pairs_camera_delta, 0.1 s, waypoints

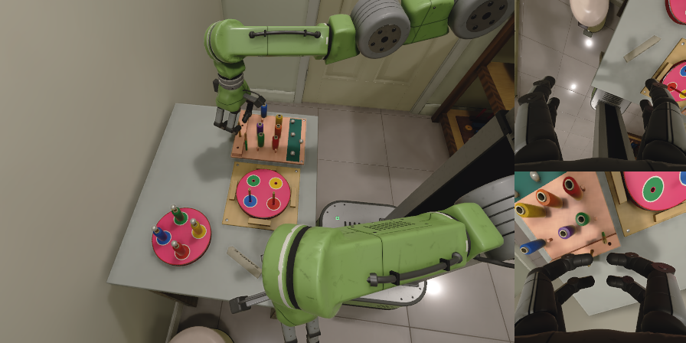R -59 -135 780, 1 52 85, -48 75 -45, 17, tips 18 -16 130, 18 16 130, -18 16 130, -18 -16 130. L 52 223 486, 1 51 86, -26 -83 50, 126, tips 18 74 147, 18 -74 147, -18 -74 147, -18 74 147. Base. Camera 696, -1 -51 -86

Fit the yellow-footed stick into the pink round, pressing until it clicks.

R: position x=-11 y=-22 z=+14 rotation rx=+0.7 ry=+0.0 rz=+0.0 grip=+1 thumb thumb_x=+0 thumb_y=+0 thumb_z=+0 index index_x=+0 index_y=+1 index_z=+0 middle middle_x=+0 middle_y=+0 middle_z=+0 ring ring_x=+0 ring_y=+0 ring_z=+0 | L: position x=-1 y=+1 z=+0 rotation rx=+0.2 ry=+0.1 rz=+0.6 | base forward=+0 left=+0 turn_left=+0.0
